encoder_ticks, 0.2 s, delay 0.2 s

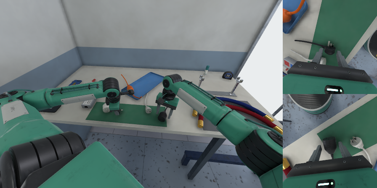R joints 80 -19 -82 54 83 -94 59, 548 250 37, -13 2 -99, -23 97 5, 59. L joints -30 79 26 133 63 -92 173, 400 481 42, 20 22 -96, -67 -68 -29, 47. Torso joints 535. Camera 121 59 537, 60 51 -62, 64 -77 0
2958,1834,1112,2663,2993,978,2719,59,1711,2947,2341,3565,2762,1001,4013,47,535

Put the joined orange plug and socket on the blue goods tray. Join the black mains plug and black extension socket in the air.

2940,1833,1102,2661,2980,992,2718,59,1705,2952,2309,3552,2739,1035,4017,47,535
